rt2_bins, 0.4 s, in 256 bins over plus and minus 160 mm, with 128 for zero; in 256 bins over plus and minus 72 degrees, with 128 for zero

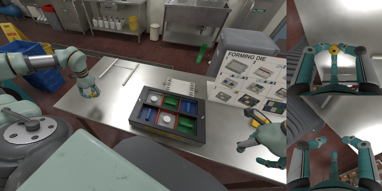R 373 -216 170, 0 0 -100, 47 -88 0, 48, tips 0 -32 146, 28 16 147, -28 16 147. L 316 518 80, 0 0 -100, 74 67 0, 23, tips 0 19 146, 17 -10 146, -17 -10 145. Base. Head 31 50. Camera 91 41 591, 55 33 -77, 51 -86 0

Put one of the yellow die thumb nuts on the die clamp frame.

0 128 128 128 128 128 128 169 128 128 128 128 128 128 128 128 128 128 129 150 128 128 128 241 128 129 129 129 127 129 127 127 129 128 128 128 128 128
